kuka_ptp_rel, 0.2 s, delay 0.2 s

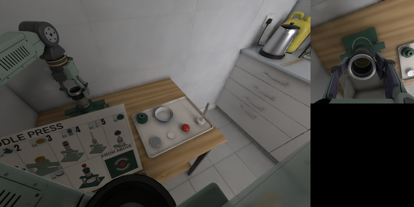R joints -57 112 85 88 68 95 -12, 755 96 202, 0 0 -100, -34 -94 0, 69. Torso joints 605. Base. Head -26 47. Camera 227 -36 575, 61 -31 -73, -45 -90 0

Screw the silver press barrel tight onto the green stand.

PTP_REL {A1 -0.04, A2 0.10, A3 0.09, A4 0.07, A5 -0.04, A6 -0.07, A7 -24.04}
